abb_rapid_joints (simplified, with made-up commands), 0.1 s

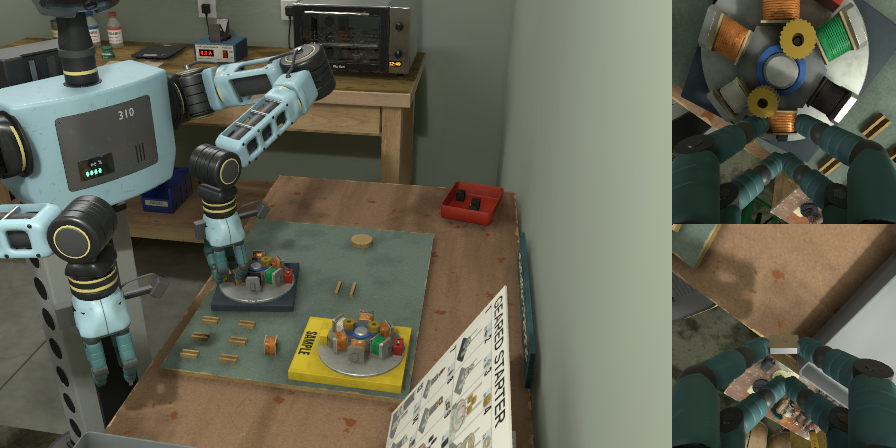R joints 95 52 -90 90 -88 93 -123, 521 -276 121, 1 0 -100, 94 -33 1, 18, tips 19 -17 130, 19 17 130, -19 6 130, -19 -3 131. L joints 108 25 -111 114 -79 74 64, 371 48 66, -3 4 -100, 94 -34 -4, 16, tips 19 14 129, 19 -18 131, -19 -6 130, -19 3 130. Torso joints 670. Base. Camera 1252 -617 733, -60 66 -46, 74 67 -1
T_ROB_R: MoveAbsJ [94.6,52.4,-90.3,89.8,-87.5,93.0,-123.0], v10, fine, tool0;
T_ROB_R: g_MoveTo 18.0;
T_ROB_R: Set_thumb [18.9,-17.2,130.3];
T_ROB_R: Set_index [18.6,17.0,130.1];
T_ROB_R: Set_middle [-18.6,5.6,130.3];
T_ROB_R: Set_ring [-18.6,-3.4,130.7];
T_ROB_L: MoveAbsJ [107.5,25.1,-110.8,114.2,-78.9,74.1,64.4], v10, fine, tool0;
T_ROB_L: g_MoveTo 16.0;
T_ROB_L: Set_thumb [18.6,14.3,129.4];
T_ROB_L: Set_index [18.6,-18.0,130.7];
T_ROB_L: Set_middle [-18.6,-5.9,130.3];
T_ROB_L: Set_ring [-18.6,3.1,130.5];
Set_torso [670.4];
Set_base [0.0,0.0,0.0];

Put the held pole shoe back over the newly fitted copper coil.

T_ROB_R: MoveAbsJ [94.6,52.3,-90.3,89.7,-87.5,93.0,-123.0], v10, fine, tool0;
T_ROB_R: g_MoveTo 3.1;
T_ROB_R: Set_thumb [18.9,11.8,115.7];
T_ROB_R: Set_index [17.6,-27.0,95.1];
T_ROB_R: Set_middle [-18.6,-33.8,94.5];
T_ROB_R: Set_ring [-18.6,36.9,91.9];
T_ROB_L: MoveAbsJ [107.5,24.9,-110.8,114.0,-78.8,74.2,64.3], v10, fine, tool0;
T_ROB_L: g_MoveTo 2.1;
T_ROB_L: Set_thumb [18.5,8.8,126.9];
T_ROB_L: Set_index [18.6,-7.4,125.7];
T_ROB_L: Set_middle [-18.6,3.0,124.8];
T_ROB_L: Set_ring [-18.6,-6.4,124.5];
Set_base [0.0,-0.1,0.0];
